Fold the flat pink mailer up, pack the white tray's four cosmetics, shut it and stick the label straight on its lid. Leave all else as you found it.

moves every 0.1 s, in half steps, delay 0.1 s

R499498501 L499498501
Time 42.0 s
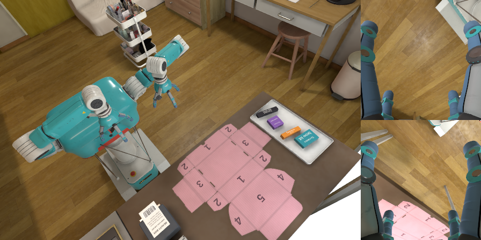C555 R410687374501600500577500564126t500427623i572500623m500572623r428500623e349654341 L459703425500600500423500436126t500573623i573500623m500427623r427500623e476679490

R499494501 L499494501
R497486503e511506491 L499486501e501494499
R497474503499500499500e518504486 L497474503499500499500e503482500
R497466503e515494489 L497466503e499470501
R497458503e514484496 L497456503e499462501
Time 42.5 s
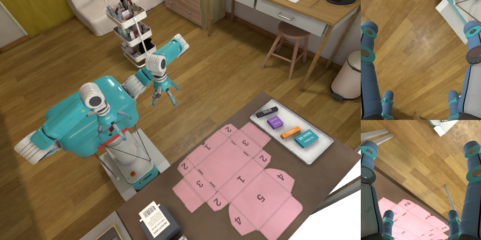C555 R410682375501600500577499564126t500427623i572500623m500572623r428500623e352654339 L459699425500600500423500436126t500573623i573500623m500427623r427500623e476676490

R497450503e513480501 L497448503e499458499
R499444501e512476505 L500446503e497456497
R499452501e507474507 L499452501e497458500
R499458501e504472504 L499456501e497460500
R499460501e504472504 L499458501e497460500
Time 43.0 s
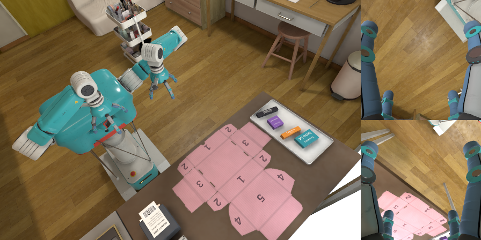C555 R410669375501600500577499563126t500427623i572500623m500572623r428500623e354647341 L459686425500600500423500436126t500573623i573500623m500427623r427500623e475664489

R499460501e504472504 L499460501500500497500e497460503
R499458501e503470505 L499458501e496460502
R499458501e503470505 L499458501500500500500e497462500
R500462500e502470504 L500460500e499462501
R500460500e502468504 L500458500e497460500
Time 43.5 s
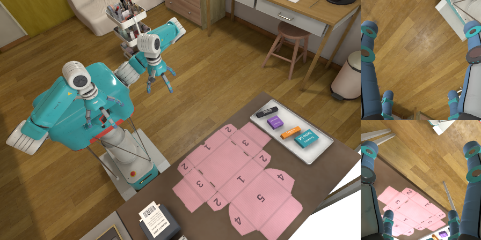C555 R410658375501600500577499563126t500427623i572500623m500572623r428500623e355639342 L459675425500600500423500436126t500573623i573500623m500427623r427500623e474653490

R499458501e500466506 L499458501e499462501
R499460501e499464504 L499460501e499462501
R500460500e498462506 L500460500e499462501
R500458500e496460507 L500458500e499462499
R499460501e498462506 L499460501e500462500
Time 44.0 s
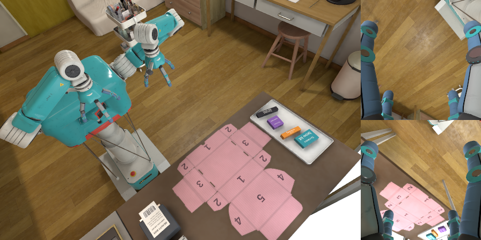C555 R410647375501600500577499563126t500427623i572500623m500572623r428500623e354629344 L459664425500600500423500437126t500573623i573500623m500427623r427500623e474643489

R499460501e499462504 L499458501e500462500
R500458500e498462506 L500456500e500462497
R500458500e498460506 L500458500e500464497
R499460501e499462504 L499460501e501464499
R499458501e499462504 L499460501e503464497
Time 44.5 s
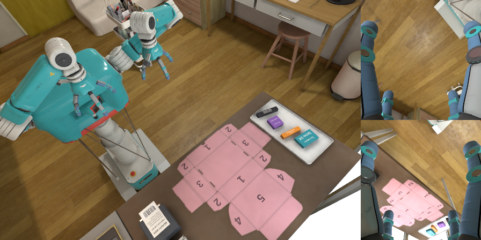C555 R410638375501600500577499563126t500427623i572500623m500572623r428500623e353621345 L459655425500600500423500437126t500573623i573500623m500427623r427500623e474634489

R500462500e499462501 L500462500e503466497
R500470500e497464497 L500470500e503466500
R500482500e498476496 L500480500e504478498
Le504496496
R500496500501500501500 L500496500503500500500
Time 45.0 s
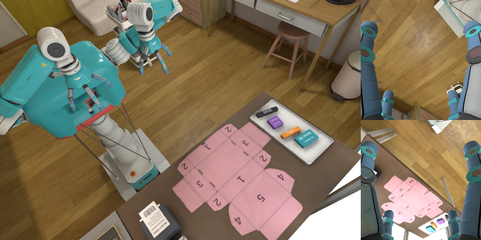C555 R410631374501600500577499564126t500427623i572500623m500572623r428500623e353611345 L459648425500600500423499437126t500573623i573500623m500427623r427500623e474626489

hold
hold
hold
hold
B500500504
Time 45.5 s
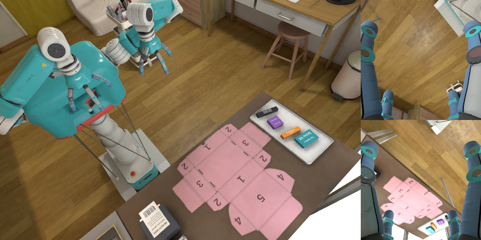C555 R410631374500600500577500564126t500427623i572500623m500572623r428500623e353611345 L459648424500600501423500437126t500573623i573500623m500427623r427500623e475626488

B500500512
B500500523
L498496506 B501501533
L498496506 B501502541
B500503548
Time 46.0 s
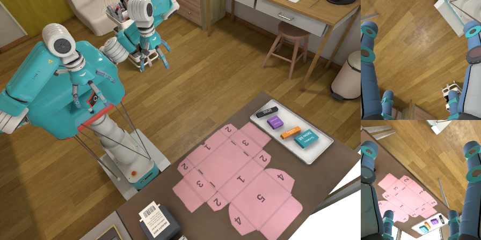C555 R415630380501600500571500570126t500427623i572500623m500572623r428500623e360611345 L459647434500600501429500430126t500573623i573500623m500427623r427500623e469626499

L501498501500498500500 B500504555
R500496503 B501506562
B502508566
B501510570
B501512573
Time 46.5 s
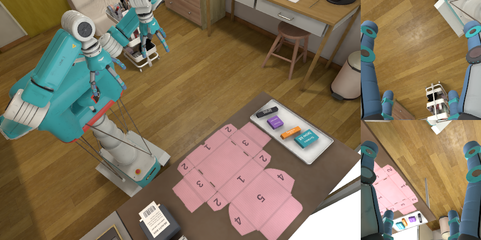C555 R425631396500600500552500585126t500427623i572500623m500572623r428500623e380611349 L454648459499600501448500414126t500573623i573500623m500427623r427500623e448626524

B502515576
B503517578
B503519577
B504521575
B505524573
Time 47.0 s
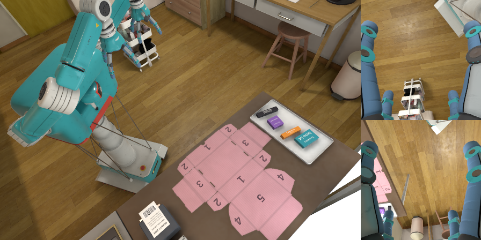C555 R430630416500600500528500596126t500427623i572500623m500572623r428500623e397611358 L442647485499600501473500404126t500573623i573500623m500427623r427500623e422626544

B505526565
B505528557
B504530551
R499498501 B504532544
L501498501 B503534538
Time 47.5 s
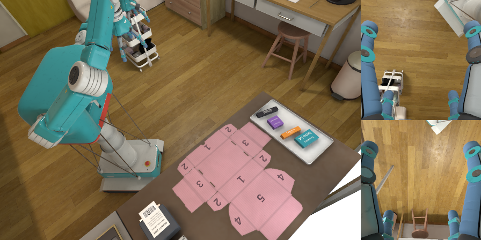C555 R433630437500600500501500600126t500427623i572500623m500572623r428500623e417611373 L425647506499600500500500400126t500573623i573500623m500427623r427500623e389626558

B502536532
B501538522
B500539518
B500539513
B500540507
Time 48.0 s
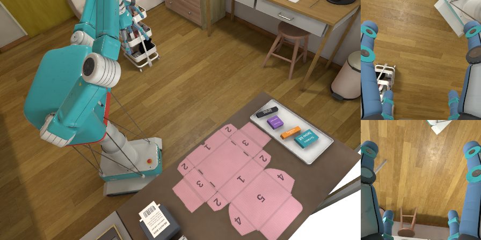C555 R433631446500600500489500599126t500427623i572500623m500572623r428500623e425611381 L417648514499600500512500401126t500573623i573500623m500427623r427500623e373626561

L499496499 B504541500
B512541498
B523541487
R508500499 L508502499500502500500 B533540482
R508500497 B542539481
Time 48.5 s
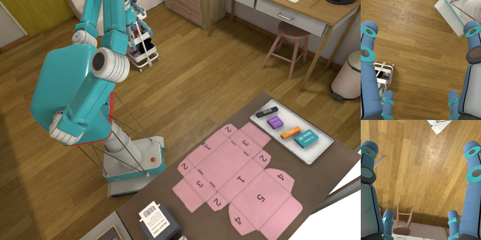C555 R442630451500600500484500599126t500427623i572500623m500572623r428500623e438611386 L423647518500600500516500401126t500573623i573500623m500427623r427500623e376626563

B549538481
B556538480
B561537480
B563536481
B564535481
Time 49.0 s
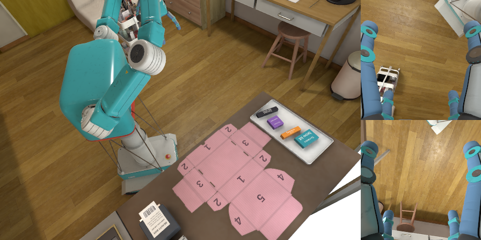C555 R470631456500600501483499599126t500427623i572500623m500572623r428500623e463611391 L451648523500600500517500401126t500573623i573500623m500427623r427500623e400626567

B564534480
B561533480
B556532479
B550531479
B541531479
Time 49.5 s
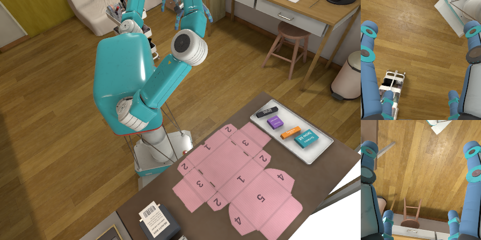C555 R505631462500600500482500598126t500427623i572500623m500572623r428500623e502611398 L485648529499600500518500402126t500573623i573500623m500427623r427500623e436626574

B531530478
B520530477
B510530477
L496496499
hold
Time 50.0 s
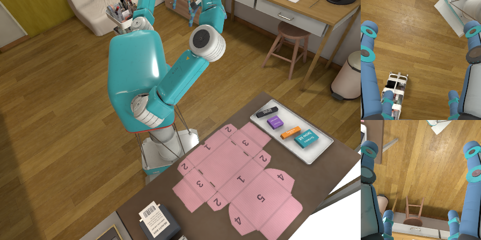C555 R515630462500600500485500599126t500427623i572500623m500572623r428500623e511611398 L497647530500600500515500401126t500573623i573500623m500427623r427500623e450626575

hold
hold
hold
hold
hold
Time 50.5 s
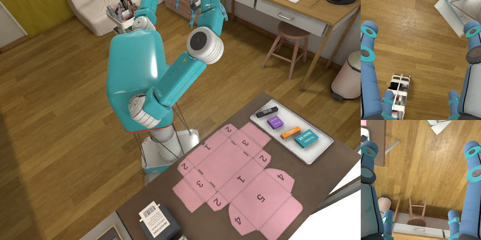C555 R515630461500600500486500599126t500427623i572500623m500572623r428500623e510611397 L498647529500600500514500401126t500573623i573500623m500427623r427500623e452626575

hold
hold
B500500500
B500500496
B499500490
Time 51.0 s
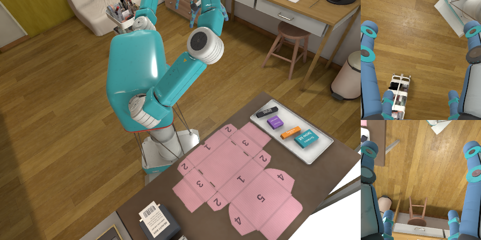C555 R516631461500600500487500599126t500427623i572500623m500572623r428500623e510611397 L499648529499600500513500401126t500573623i573500623m500427623r427500623e453626575

B498500479
B498499466
R500498497 L500498497 B499498458
B500497451
L503498500 B500497442
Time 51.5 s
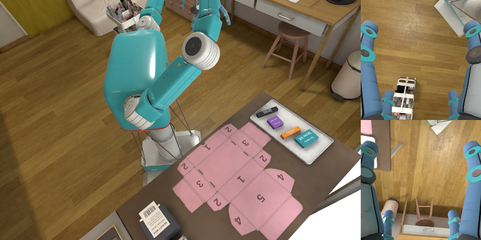C555 R518631451500600500499500600126t500427623i572500623m500572623r428500623e505611388 L509647521500600500501500400126t500573623i573500623m500427623r427500623e469626573

B500495436
R499496499 B500493432
L501498499 B501491427
B501489422
B501487421
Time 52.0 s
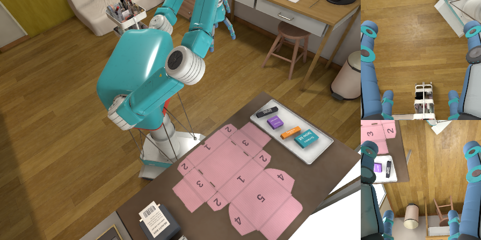C555 R519630431500600500525500597126t500427623i572500623m500572623r428500623e490611373 L529647500500600500475500403126t500573623i573500623m500427623r427500623e504626560

B501485422
R499498499 B500482426
B500480430
B500477430
R501498499 B499475435
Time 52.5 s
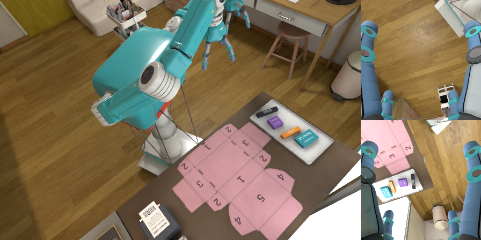C555 R516630407500600500552500585126t500427623i572500623m500572623r428500623e471611360 L546647470500600500447500415126t500573623i573500623m500427623r427500623e540626535

B498473440
L497498503 B498470443
B498468450
B498466459
B497465467
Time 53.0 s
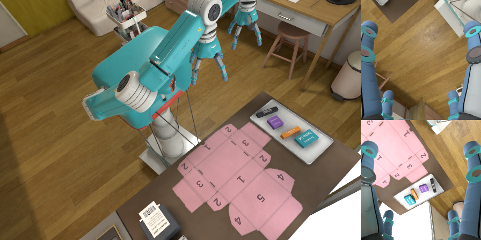C555 R509630390500600500570499572126t500427623i572500623m500572623r428500623e456611355 L553647445500600501430500428126t500573623i573500623m500427623r427500623e561626510

R500498503 B497463479
B496462484
L496496504 B496461491
hold
hold
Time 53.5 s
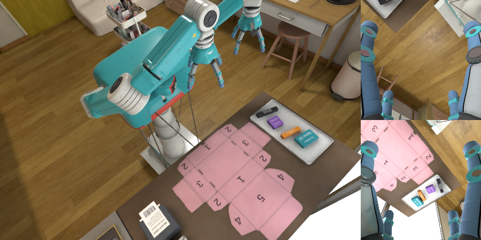C555 R508631387500600500573500569126t500427623i572500623m500572623r428500623e453611354 L554647441500600501427500432126t500573623i573500623m500427623r427500623e565626505

hold
hold
hold
hold
hold
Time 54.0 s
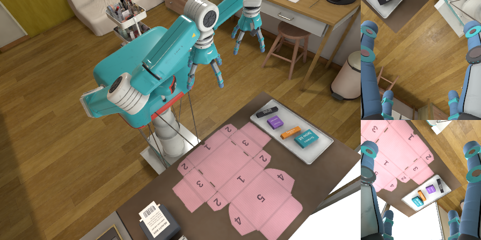C555 R508631387500600500573500568126t500427623i572500623m500572623r428500623e453611354 L554647440500600501427500432126t500573623i573500623m500427623r427500623e565626505

hold
hold
R499500499t500501500i499500500m500499500r501500500 L499500499t500499500i499500500m500501500r501500500 B500500500
R498510490500498500500t500509500i491500500m500491500r509500500e492500488 L502510489500496500500t500491500i491500500m500509500r509500500
R496522478501494499500t500512500i488500500m500488500r512500500e481500473 L504524477501492501500t500488500i488500500m500512500r512500500e502494491
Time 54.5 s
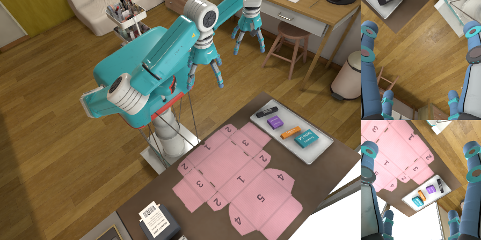C555 R508632386500600500573499569126t500430623i570500624m500570624r430500624e452611353 L554649439500600500428500431126t500570623i570500623m500430623r430500623e566626504

R489542464503488500500t500511500i489500500m500489500r511500500e470502455 L507542458503486503500t500489500i489500500m500511500r511500500
R484560449503484500500t500508499i490500499m500490499r510500499e460506443 L511556443500482503500t500492500i489500500m500511500r511500500
R489574434506482500500t500506500i490500500m500490500r510500500e462522434 L516570431502478504500t500494500i489500500m500511500r511500500
R490580430506482500500t500505500i489500500m500489500r511500500 L518576428503476505500t500495500i489500500m500511500r511500500
R488578433504480498500t500506500i495500500m500495500r505500500 L517576427502476504500t500495500i491500500m500509500r509500500
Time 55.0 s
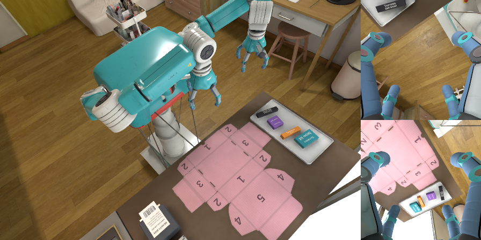C555 R506646373501600504564497577098t500443623i554500623m500554623r446500623e444613341 L557663425496600503439500421097t500557624i554500624m500446624r446500624e569628496

R486578434503480500500t500507500i496500500m500496500r504500500 L516576428503476503500t500494500i496500500m500504500r504500500
R486576434503480500500t500508500i496500500m500496500r504500500 L516574428503476503500t500492500i497500500m500503500r503500500
R488576433504480498500t500505500i485500499m500485499r515500499 L517574427500476503500t500499500i492500499m500508499r508500499
R488578433504480498500t500499500i497500500m500497500r503500500e469548456 L517574427500476503500t500486499i473500495m500527495r527500495
R486578434503482500500t500501500 L517574427502476504500t500498500i500500499m500500499r500500499
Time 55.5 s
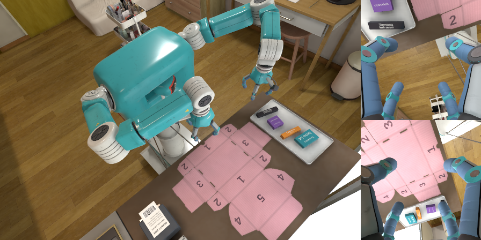C555 R502671353501600508546493588076t500452623i542500623m500542623r458500623e435631323 L562687403491600505461501408075t500548624i540500623m500460623r460500623e574637474

R486576434503482500500i505500500m500505500r495500500 L517576427502476504500i507500501m500493501r493500501
R486578431506480500500 L517576427502476504500t500504500i514500502m500486502r486500502e492520428
R486578431506480500500 L518574428503476503500e481502425
R485576433504482498500 L517572430501476501500e478512419
R486576434504482498500 L515578435500478503500e480534429
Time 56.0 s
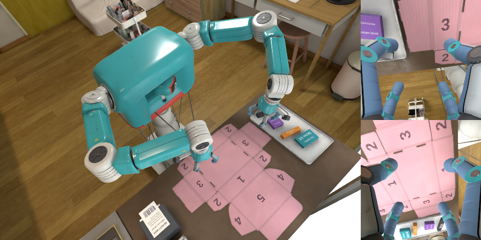C555 R499693334499599512530489595080t500453623i547500623m500547623r453500623e428645315 L567709383487599506483503402080t500547623i546500623m500454623r454500623e571643452

R489578434504480498500 L512584447500482503500e482548436
R488578433503480500500 L509588465501488501500
R488576436503480500500 L505586483500494500500
R490580445503484500500 L502574494
R490584457501488499500 L500556500
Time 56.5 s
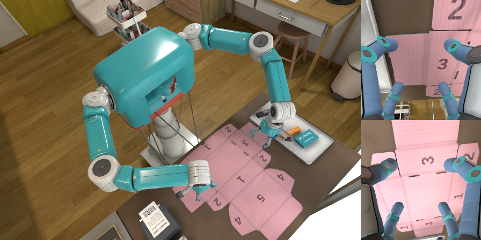C555 R497715316497599516513485598080t500453623i547500623m500547623r453500623e425659312 L569733374484599505493504400080t500547623i547500623m500453623r453500623e568657441

R493588472501492499500 L499540501
R495586488 L499526501
R499570499499498499500 L499516501
R499550501 L499508501
R499536501
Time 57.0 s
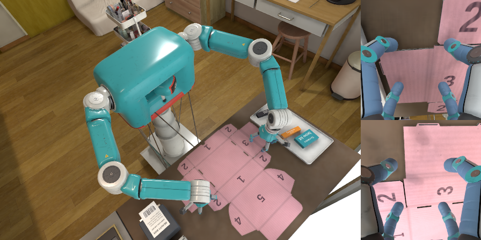C555 R496735312497599516508484598080t500453623i547500623m500547623r453500623e426669313 L569741374484599505493504400080t500547623i547500623m500453623r453500623e567661440

R499524501500500500500
R499514501
R499512504
hold
hold
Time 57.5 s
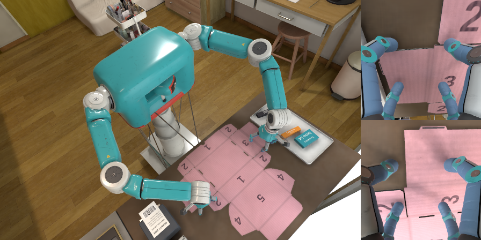C555 R496739311498599514509486599079t500454623i547500623m500547623r453500623e426672314 L569741375485599505493504400080t500547623i547500623m500453623r453500623e567662440

hold
Rt500499501
Rt500498501
L500496500
hold
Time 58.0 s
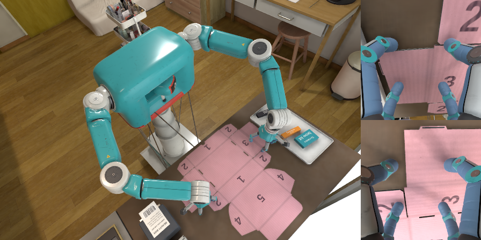C555 R496739311498599514509486599079t500454623i547500623m500547623r453500623e426672314 L569741375484599505493504400080t500547623i547500623m500453623r453500623e567662440

Rr499500500
hold
hold
R499510501 L500496500
R496508502t500497501
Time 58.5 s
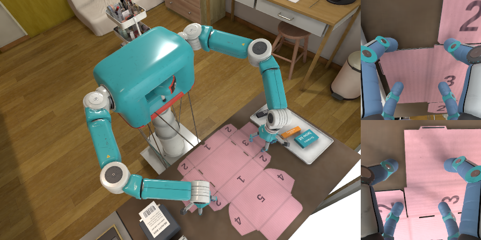C555 R496739311498599514509486599079t500454623i547500623m500547623r453500623e426672314 L569740375485599505493504400080t500547623i547500623m500453623r453500623e567661440

R493506502 L497494503
R488504505 L492494509
R479504511 L484494515e503472505
R471504517 L476496518e496444496
R463504523504502501500 L467496522e491432489
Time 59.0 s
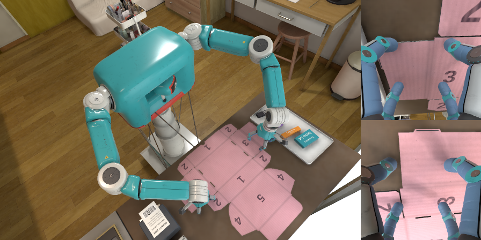C555 R493739313498599514508486599082t500451624i547500623m500547623r453500623e423672312 L565740377485599505492504400080t500547623i547500623m500453623r453500623e568655441

R459504528 L466498526
R458504529t500501500 L466498526500500503500e482442487
R459504528 L466496523e478444483
R469494520t500502500 L477482511500500500500e484458491
R480482517501502501500t500503500 L486472501e488470495
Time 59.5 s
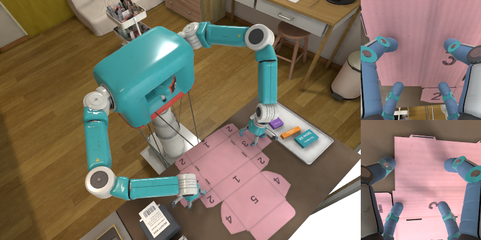C555 R484739319498599515508486599083t500451623i547500623m500547623r453500623e415671310 L558739382484599505492504400080t500547623i547500623m500453623r453500623e564642438

R496468526499502499500 L492468476500500497500e482482481
R505462539494502495500 L490468448498500493500e471490463
R509472565490500494500 L484480422498500490500e455504442
R512484589485500492500e523484504 L477494405497500489500e445524427
R514494601482500490500 L476502398495502488500e437536423
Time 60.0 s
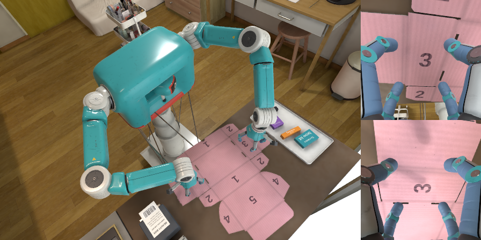C555 R484732330502600509509491599080t500453623i547500623m500547623r453500623e413667309 L554733369489599504492503400080t500547623i547500623m500453623r453500623e557637431

R515496607481500488500 L476504398495502488500
R513498608480500490500 L476508409495500488500
R512498610480500490500 L481512425497500489500
R512498607482502490500 L490516454
R512498607482502490500 L495520479498500496500
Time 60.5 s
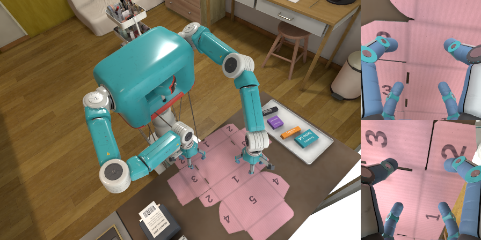C555 R488732359511599491509508599080t500453623i547500623m500547623r453500623e428667314 L548736346499600501492501400080t500547623i547500623m500453623r453500623e540651413

R513498603482500490500 L498520493
R511498593484500491500 L501520499
R508498569488500492500 L500516500
R505498545491500495500 L500508500
R501498523 L499502501
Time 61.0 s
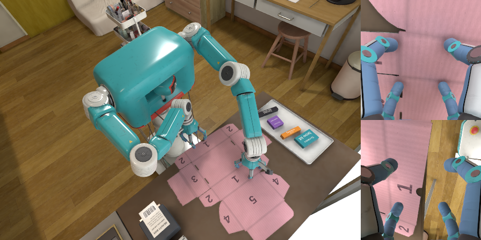C555 R491732383520595476510522597080t500453623i547500623m500547623r453500623e452670330 L548742344500600500492500400080t500547623i547500623m500453623r453500623e537659410

R499498507 L499500501
hold
hold
hold
hold
